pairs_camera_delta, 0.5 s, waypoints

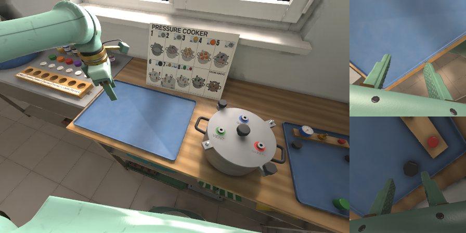R 668 125 468, -2 58 82, 71 -57 42, 45. L -222 -92 489, 1 58 82, 31 78 -55, 56. Base. Head 8 54. Camera 1316, 0 -59 -81

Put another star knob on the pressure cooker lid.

R: position x=+6 y=+8 z=+11 rotation rx=-0.2 ry=-2.6 rz=-4.6 | L: position x=-1 y=+0 z=+0 | base forward=+0 left=+0 turn_left=+0.1
